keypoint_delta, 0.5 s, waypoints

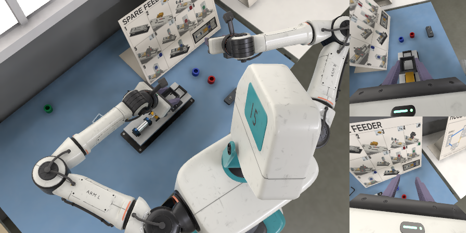R 188 978 701, -14 76 63, 98 0 21, 54. L 30 1089 532, 42 77 48, 72 3 -69, 50. Base. Camera 1197, 4 92 38, 100 -4 0

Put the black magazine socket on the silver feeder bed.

R500500500 L504508495486502514501496500 B500500500
